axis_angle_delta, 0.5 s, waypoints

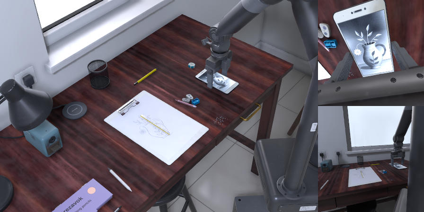R 463 307 67, -1 1 -100, 71 -71 -1, 85. Camera -859 551 1207, 72 0 -69, -4 -100 -4

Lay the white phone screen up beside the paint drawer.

position: 4.2 -4.0 -3.6; rotation: -0.99 0.08 0.09 0.3; gripper: 7.5
